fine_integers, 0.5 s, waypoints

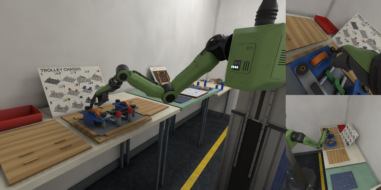R 597 -380 90, 0 0 -100, 75 -66 0, 0, tips 33 78 94, 26 111 121, 5 40 64, -10 37 59. Base. Camera 724 412 383, -39 -88 -26, -92 39 6
59653,-37993,8995,28622,12883,-75,0,3309,7798,9421,2569,11059,12146,550,4038,6393,-1015,3727,5886,0,0,0

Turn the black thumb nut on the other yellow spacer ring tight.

62882,-37294,9006,28429,13617,120,0,3313,7858,9450,3078,11051,12040,551,4015,6399,-1014,3729,5878,-4,0,6
